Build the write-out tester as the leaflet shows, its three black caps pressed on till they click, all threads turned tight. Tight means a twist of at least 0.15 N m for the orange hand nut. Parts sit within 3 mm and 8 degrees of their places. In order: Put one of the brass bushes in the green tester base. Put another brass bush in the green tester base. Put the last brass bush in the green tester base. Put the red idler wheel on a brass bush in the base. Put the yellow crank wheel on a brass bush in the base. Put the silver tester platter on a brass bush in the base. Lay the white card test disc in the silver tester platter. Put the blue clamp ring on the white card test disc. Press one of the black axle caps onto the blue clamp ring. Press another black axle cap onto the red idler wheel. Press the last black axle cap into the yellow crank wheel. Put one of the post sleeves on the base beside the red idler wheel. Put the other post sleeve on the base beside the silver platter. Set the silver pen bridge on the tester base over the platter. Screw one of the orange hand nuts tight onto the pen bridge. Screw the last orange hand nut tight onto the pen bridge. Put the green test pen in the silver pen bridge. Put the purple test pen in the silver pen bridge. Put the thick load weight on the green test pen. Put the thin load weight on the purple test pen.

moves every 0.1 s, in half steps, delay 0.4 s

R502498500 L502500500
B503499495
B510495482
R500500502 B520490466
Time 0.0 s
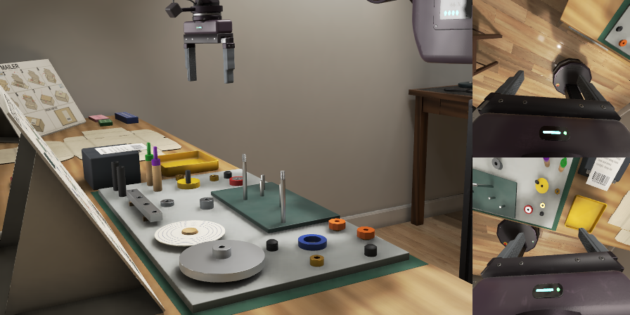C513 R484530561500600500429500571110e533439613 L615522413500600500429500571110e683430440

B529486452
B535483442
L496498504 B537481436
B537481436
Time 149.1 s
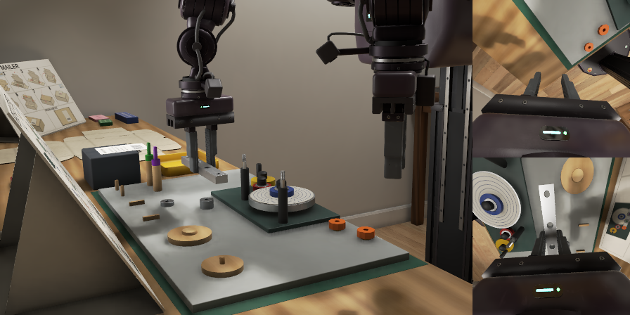C513 R488561491500600500409499458021e494466561 L549549423500600500535500594042e619466409

R542502497e514488477
R516522499
R504518502
hold
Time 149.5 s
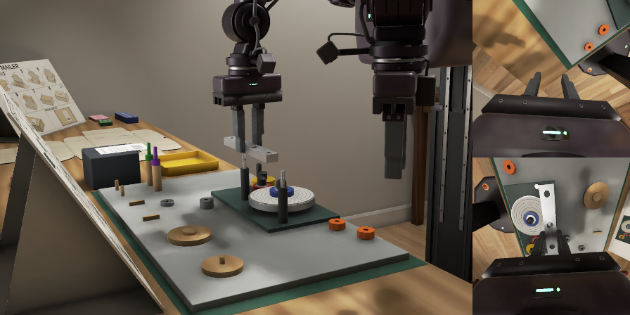C513 R507553487500600500409500458021e498458556 L550549423500600500535500594042e619466409

hold
hold
hold
hold
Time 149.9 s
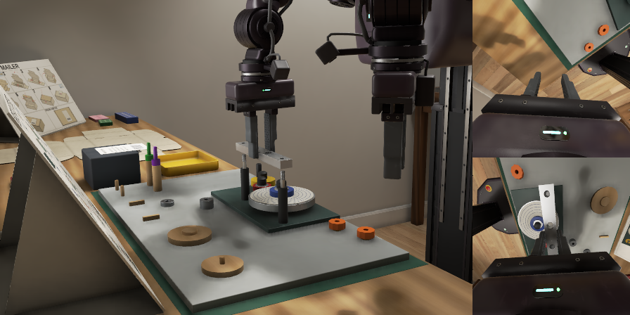C513 R509557487500600500409500458021e498459555 L549549423501600500535500594042e619466409

hold
hold
hold
hold
R500500502
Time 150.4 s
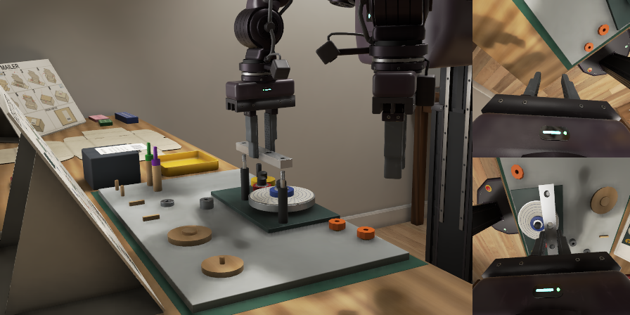C513 R509556487500600500409500458021e498459555 L549549423500600500535500594042e619466409

R500504502
R500508502
R502510502
R502508502
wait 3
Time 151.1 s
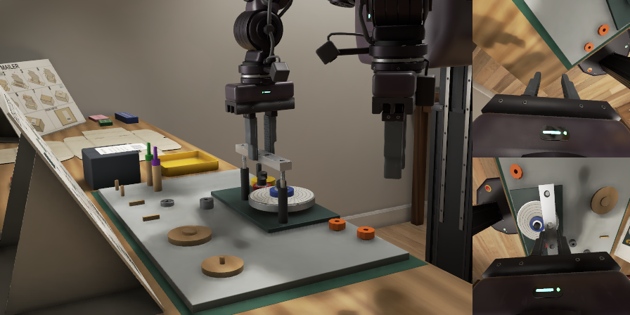C513 R508558487500600500409500458021e498460555 L549549423500600500535500594042e619466409

R502500504
R502502504
R502504502
R502506502
R502508502
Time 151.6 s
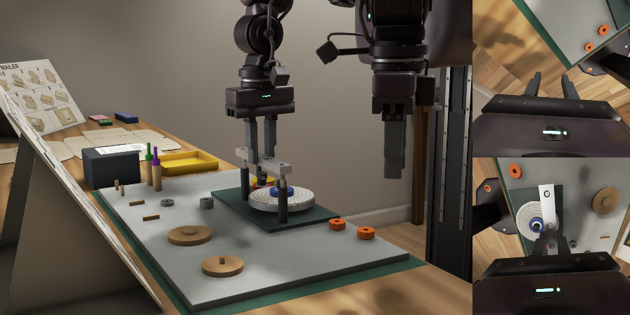C513 R509559487500600500409500458021e498460555 L549549423500600500535500594042e619466409

R502506502
R500504502
hold
R502500504
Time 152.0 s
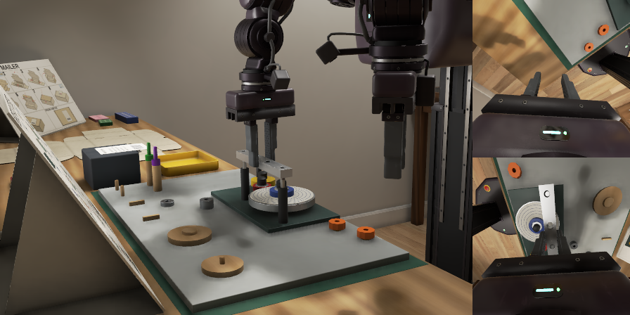C513 R509561487500600500409500458021e498461554 L549549423500600500535500594042e619466409

hold
R500498502
hold
R502500502
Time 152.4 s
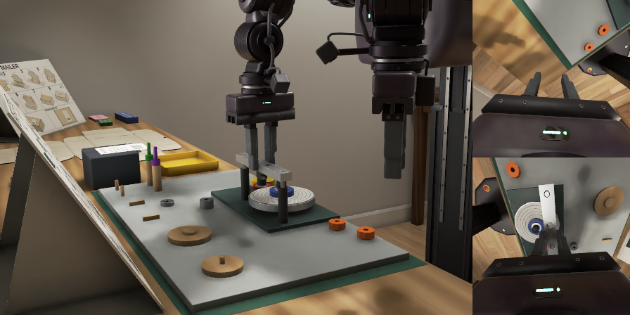C513 R509562487500600500409500458021e498462554 L549549423500600500535500594042e619466409

hold
R504498504
hold
R502498504
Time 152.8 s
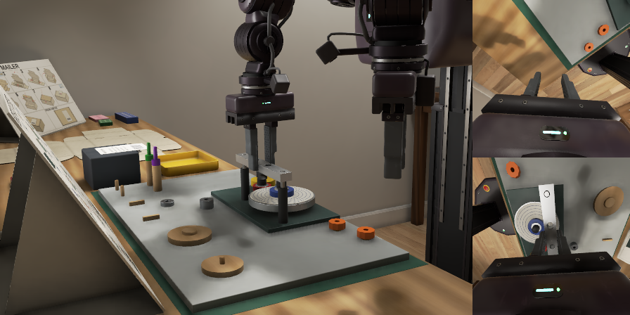C513 R509562487500600500409500458021e498462554 L549549423500600500535500594042e619466409

R500498504
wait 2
R502498502
hold
R502500502
